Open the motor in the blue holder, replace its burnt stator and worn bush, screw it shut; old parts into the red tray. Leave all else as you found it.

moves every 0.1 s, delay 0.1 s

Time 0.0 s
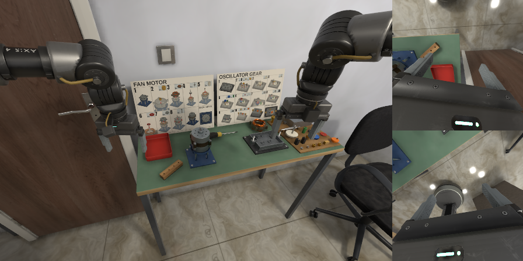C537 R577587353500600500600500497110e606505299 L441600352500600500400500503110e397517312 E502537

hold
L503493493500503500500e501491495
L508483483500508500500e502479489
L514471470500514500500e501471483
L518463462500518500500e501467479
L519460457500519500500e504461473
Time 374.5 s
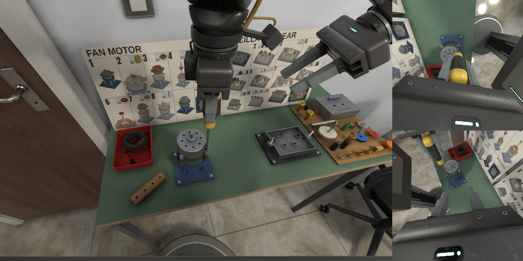C550 R547552325429571500500500600046e642524283 L507562311500600500517500401029e445474287 E500550

L500500500500432500500
L500500499500431500500
L500500500500431500500e499508511
L500499500500431500500
L499499500500430501500
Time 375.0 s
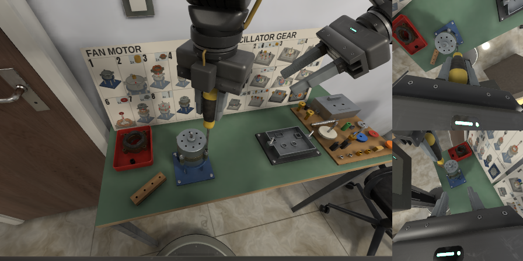C550 R547552325429571500500500600046e642524283 L507562311500600500596500472029e444478293 E500550

L499499500500431500500
L499501500500431500500e500507508
L499501500500431500500
L499500500500431501500e501505507
L500499499500430500500
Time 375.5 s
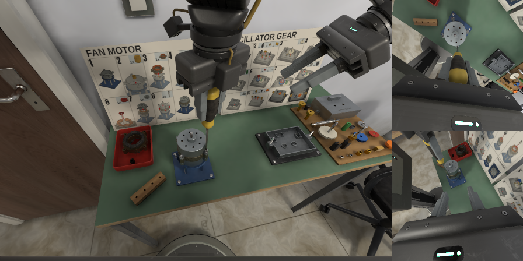C550 R547552325429571500500500600046e642524283 L506562311500600500567500574029e444482298 E500550

L500500499500430500500e500503504
L500500499500431500500e499502502
L499500500500431500500e500501501
L500503499500431500500e499506506
L500507499500434500500
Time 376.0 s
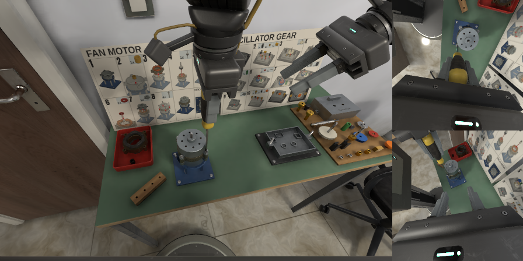C550 R547552325429571500500500600046e642525283 L506562311499600500462500592029e444484300 E500550

L500507500500456500500
L500505500500479500500
hold
hold
hold
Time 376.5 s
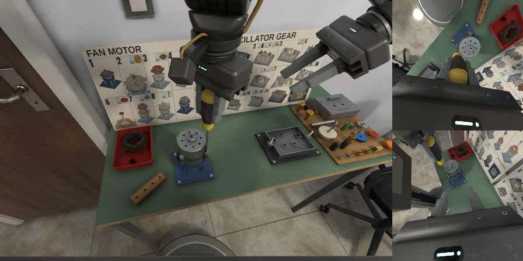C550 R547552325429571500500500600046e642525283 L506563311500600500429500570029e444486302 E500550

L499504501499526500500e499496497
L499504501499551500500e499493493
L499504501500567500500e499491491
L500504500500569500500e501492490
L500504501500570500500e502491490
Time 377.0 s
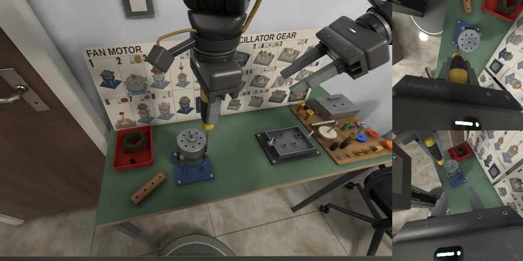C550 R547552325429571500500500600046e642525283 L506563311500600500493500600029e444483299 E500550

L500504501500571500500e503491489
L500504500500571500500
L500504500501571500500
L500504500501571500500
L501504501500571500500e504491488
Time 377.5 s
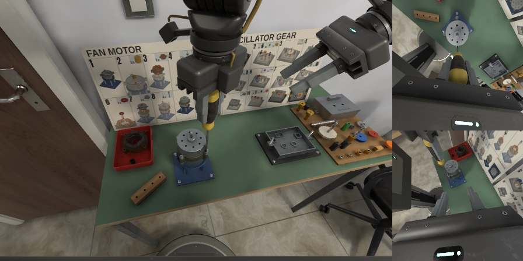C550 R547552325429571500500500600046e642525283 L506563311500600500587500549029e444478294 E500550

L501504501500571500500e505491486
L501504500500571500500e505491486
L500504500501571500500
L500504500501571500500
L500504500500571500500
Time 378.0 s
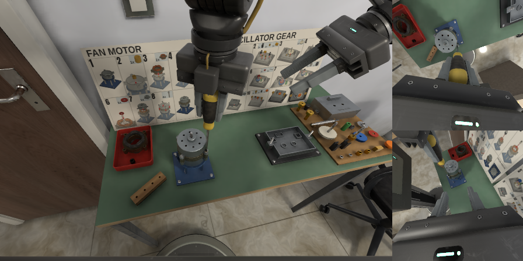C550 R547552325429571500500500600046e642525283 L506563311500600500582500443029e446474287 E500550

L500504500500571500500e505492487
L500504500500570500500e505492486
L500504500500571500500e506493486
L500504500500570500500e507494487
L500503500500571500500e503497494
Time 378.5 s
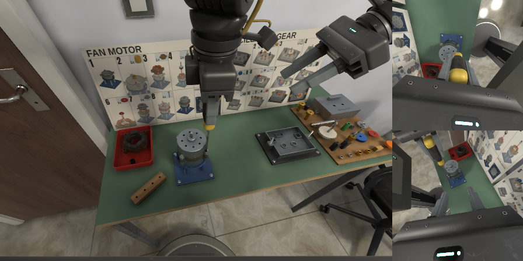C550 R547552325429571500500500600046e642525283 L507563311500600500485500401029e449471281 E500550

L499501500500571500500
L499498500500563500500e497500501
L499497501500521499500
L500496500500473500500
L500497500500440500500
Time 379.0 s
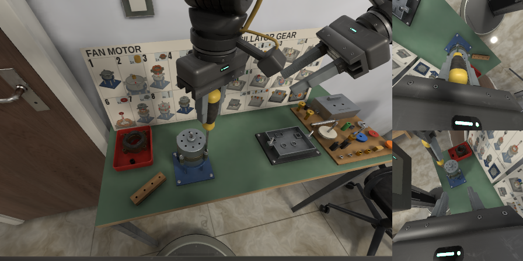C550 R547552325429571500500500600046e642524283 L506562311500600500434500425029e447471282 E500550

L501499500500432500500
L501500501500431500500
L500500501500431500500e496507512
L499500500500431500500
L500499500500431500500
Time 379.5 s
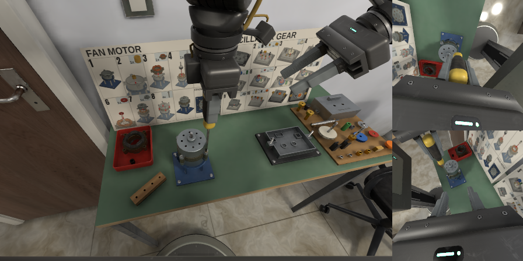C550 R547552325429571500500500600046e642524283 L506562311500600500538500408029e445475288 E500550

L500500500500432500500
L500500500500431500500
L499500500500431501500e499508511
L499500500500431500500
L499500500500432500500
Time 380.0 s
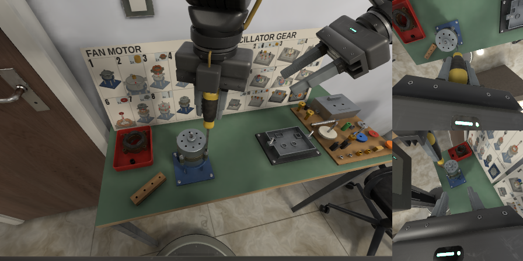C550 R547552325429571500500500600046e642525283 L506562311500600500600500494029e444479294 E500550

L500500500500431500500e500508509
L499500500500430501500e501505505
L499500500500431501500
L500500499500430500500
L500499499500431500500e499506508
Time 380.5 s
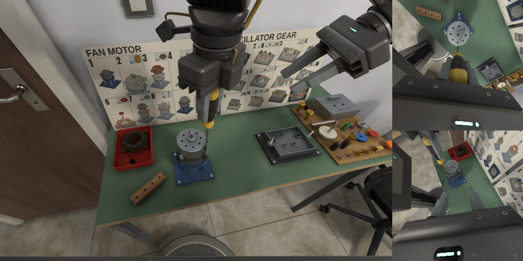C550 R547552325429571500500500600046e642524283 L506562311499600500549500587029e444483299 E500550

L499500500500430500500e499501501
L499500500500431500500
L500504499500431500500e499505505
L500506499500435500500e499507508
L500506500500456500500e500505506
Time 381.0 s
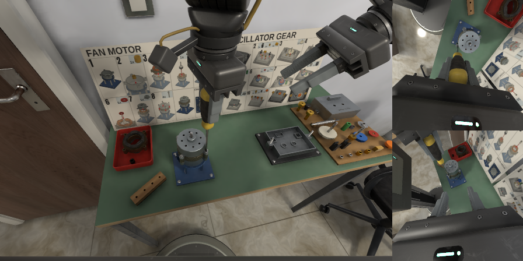C550 R547552325429571500500500600046e642525283 L506563311500600500443500582029e444485301 E500550

L499504500500480500500e499504504
hold
hold
L500504500
L500504500500514500500
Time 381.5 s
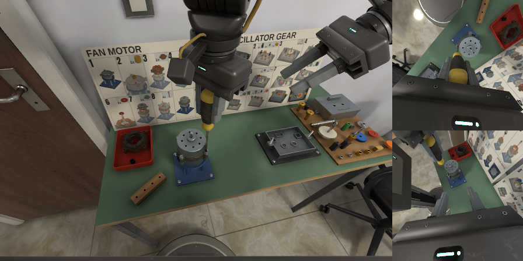C550 R547552325429571500500500600046e642525283 L506563311500600500429500570029e444485302 E500550

L500505500500538500500
L499505501500558500500e500494493
L500505501499568500500e501492491
L500505501500570500500e502491490
L500505501500571500500e503491490
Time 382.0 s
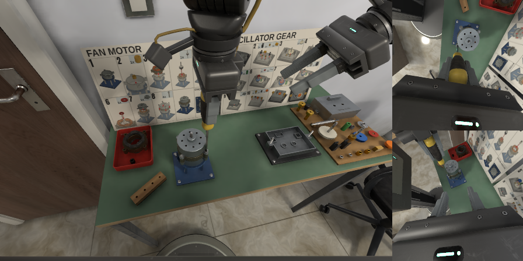C550 R547552325429571500500500600046e642525283 L506563311500600500504500600029e444482298 E500550

L500505500500571500500
L500505501500571500500
L500505500500570500500
L500505501500570500500e504492488
L500505500501571500500e504491487
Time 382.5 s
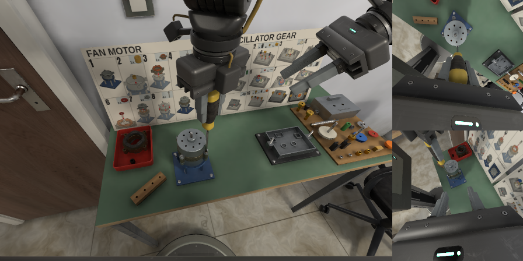C550 R547552325429571500500500600046e642525283 L506563311500600500592500540029e445478293 E500550

L500505500501571500500e505491487
L501505500501571500500e505492488
L501505501500570500500e505493488
L500505500500571500500e505493488
L500505500500571500500e504493488
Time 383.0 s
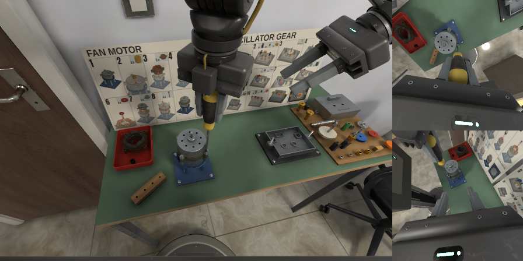C550 R547552325429571500500500600046e642525283 L507563311500600500575500434029e447474286 E500550

L500505500500571499500e504493488
L500505500500570500500
L500505500500571500500
L500505500500571500500e503497494
L499505500500563500500e501499499
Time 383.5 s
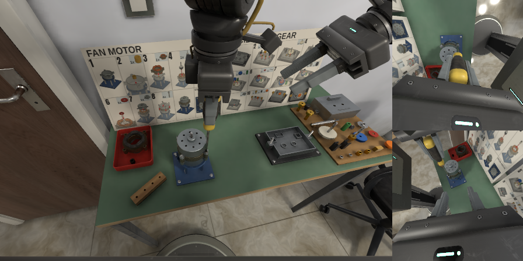C550 R547552325429571500500500600046e642525283 L507563311500600500474500403029e449471281 E500550

L499505500500547499500
L500500501500481500500e500500500
hold
hold
L500500500500495500500
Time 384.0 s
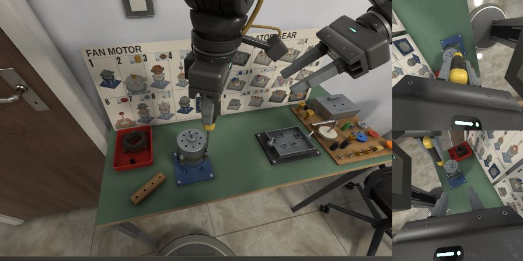C550 R547552325429571500500500600046e642524283 L507563311500600500471500404029e449470280 E500550

hold
L499492500500495500500
L499478500500489500500
L500464502500478498500
L501452502500466494500
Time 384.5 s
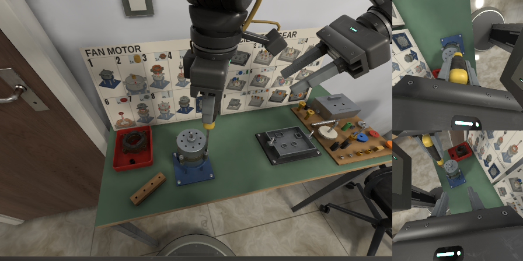C550 R547552325429571500500500600046e642524282 L506557311501600500484500401029e447469277 E500550

L500469504498458489500
L499487511495453483500
R491499502 L499503516491453478500e443521535
R478493502 L499508517488453476500
R461486500 L499507514485454476500
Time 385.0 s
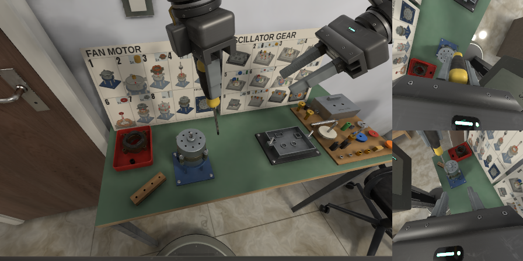C550 R544551325429571500500500600046e640523284 L507550316528596500552484416029e426475288 E500550

R449481499 L498506513482454476500
R443480499 L499505513478457476500
R441479500e460475529 L499506514474458476500e449543525
R445484500 L499505513474464478500
R451493500 L499503511477471482500
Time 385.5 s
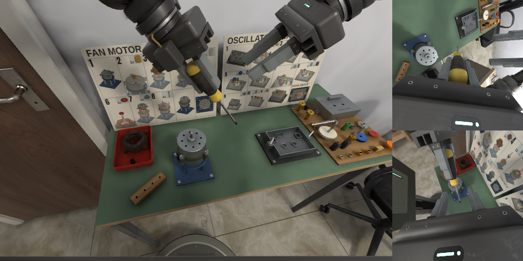C550 R519542325430571500500500600046e624513298 L507553323562578500576439479029e402494301 E500550

R459506499 L500501506484481487500
R467517499 L501501503491490493500
R473523499
R477523500 L501500500500500500500
R483518500
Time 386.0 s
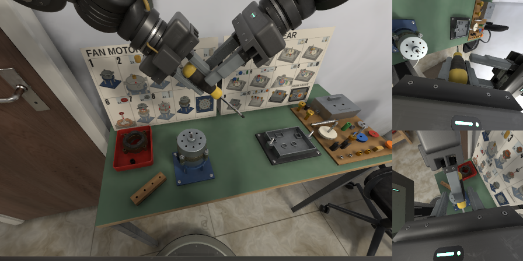C550 R503549325430571500500500600046e612514308 L506554324571570500570429502029e395501304 E500550

R491510500
R497503499500500500460
R500500499500500500460
R501499499500500500460
R500499499500500500466
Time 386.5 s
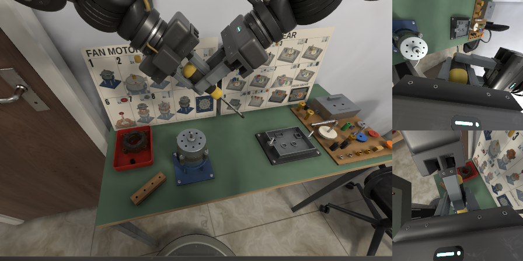C550 R501552325430571500500500600033e610515310 L506554324571570500570429502029e395501304 E500550

hold
R500500500
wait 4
L499500500500500500521
hold
hold
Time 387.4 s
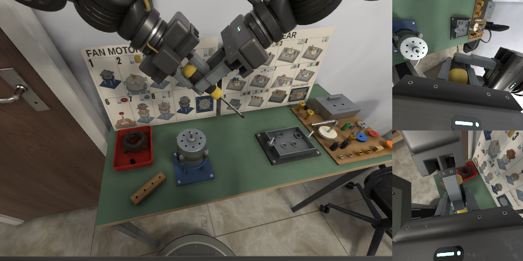C550 R501552325430571500500500600033e610515310 L506554325571570500570429502040e395501304 E500550

hold
L495494500
L484483500
L471470500
L461461499501501500500e470489470
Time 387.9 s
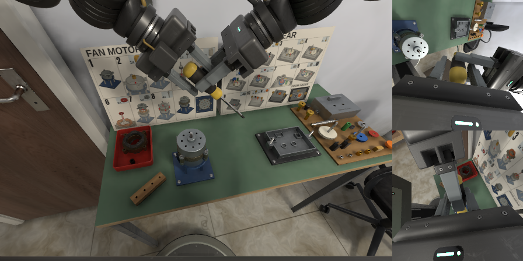C550 R501552325430571500500500600033e610515310 L503550325571570500570429502050e390500300 E500550

L453471499501501505500
L447493499501501514500
L443517499500501522500
L442531499499500526500
R502507503501499498500 L440537498499500527500e507480482
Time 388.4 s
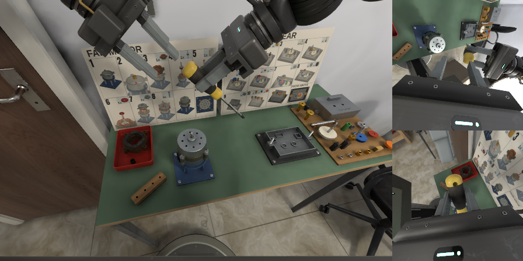C550 R501552325430571500500500600033e610515310 L479545324557582500582443500050e383493288 E500550

R504520509502498493500e492497503 L440538498500500528500
R507536516502497488500e486496506 L438537498500500528500
R510547522503496484500 L438537498500500529500
R512554525503496482500 L444533499500500526500
R512557526503495481500 L452528499500500523500
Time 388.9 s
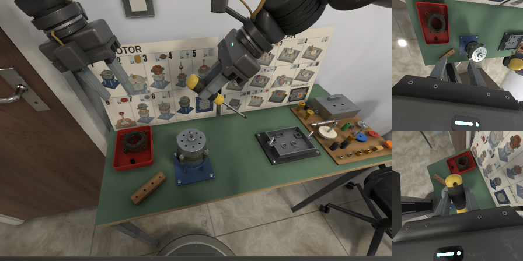C550 R503565331441581499495497600033e603515314 L451562324518598500598482501050e388486284 E500550

R513556525503495481500 L467519499500500516500
R513555525503495481500 L482510499e506500505
R513555525503495481500
R513556526502495480500e457506515
R513556526502494480500
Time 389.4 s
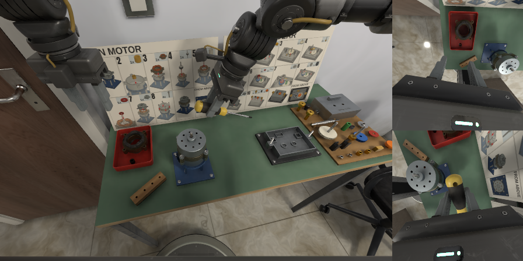C550 R509592343468595499485496599033e587518321 L440568323501600500600499500050e390485285 E500550

R513555526502494481500
R511552522501495484500
R508549515501497488500
R505544509501498493500
R502538503
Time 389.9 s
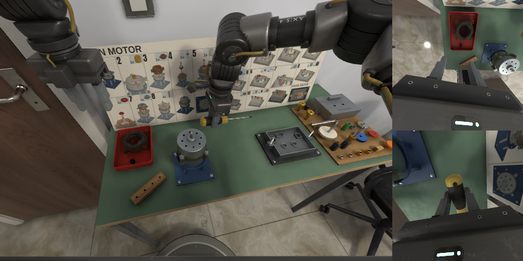C550 R515617353494600498477500597033e570527327 L440569323500600500600500500050e391485285 E500550

R501529501
R500520499e496511503
R500511500
R500505499
hold
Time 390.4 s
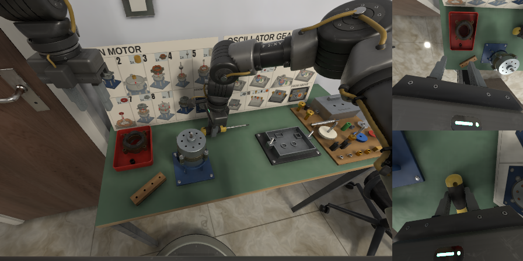C550 R515628354495600499476500597033e568533328 L440569323500600500600500500050e391485285 E500550

hold
hold
R500500500500500500500
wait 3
R500500500500500500510
R500500500500500500509
hold
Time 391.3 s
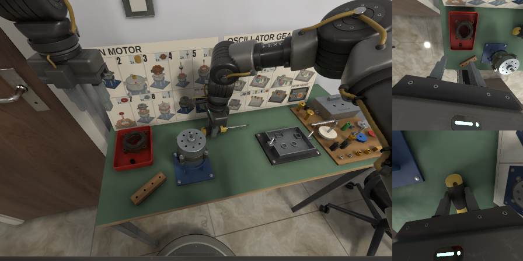C550 R515628354495600499476500597039e568533328 L440569323500600500600500500050e391485285 E500550

R500500500
R500496500
R500485500
R501471499
R502458497
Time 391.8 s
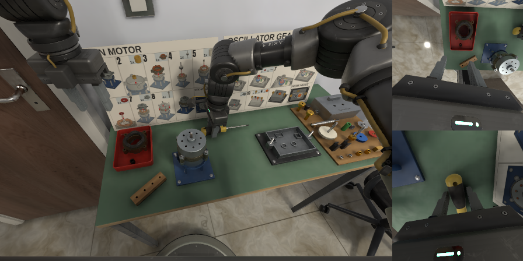C550 R515624353495600499476500597042e569529327 L440569323500600500600500500050e391485285 E500550

R503450494
R503447489
R504451486e508465486
R503461486
R502472490
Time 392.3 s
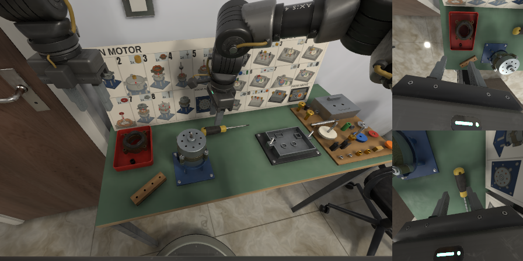C550 R516602349495600500477499597042e573514322 L440569323500600500600500500050e391485285 E500550

R501486495
hold
hold
hold
hold
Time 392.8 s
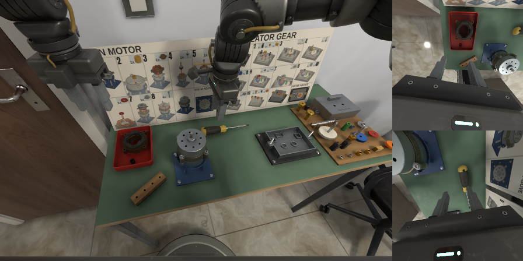C550 R517597348495600499476500597042e574512321 L440569323500600500600500500050e391485285 E500550

hold
hold
hold
hold
hold
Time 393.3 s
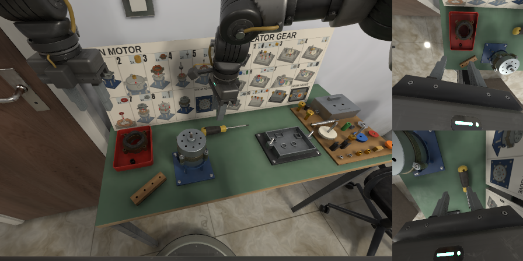C550 R517597348495600499476500597042e574512321 L440569323500600500600500500050e391485285 E500550

hold
hold
hold
hold
hold
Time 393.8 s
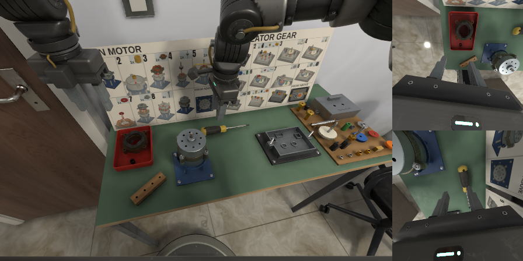C550 R517597348495600499476500597042e574512321 L440569323500600500600500500050e391485285 E500550

done
